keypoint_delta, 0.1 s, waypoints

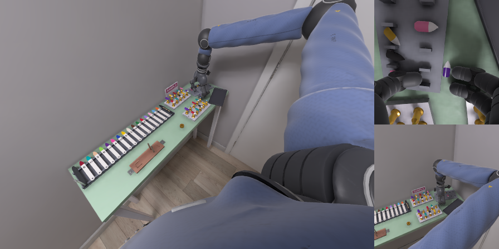R 77 562 763, -7 100 7, 61 10 -79, 46, tips 0 -35 159, 15 34 160, -15 33 160. Base. Camera 570, 0 77 64, 100 0 0

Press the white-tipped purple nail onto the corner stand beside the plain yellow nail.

R500501498497499506502501498t500500500i500500500m500501500 B500500500
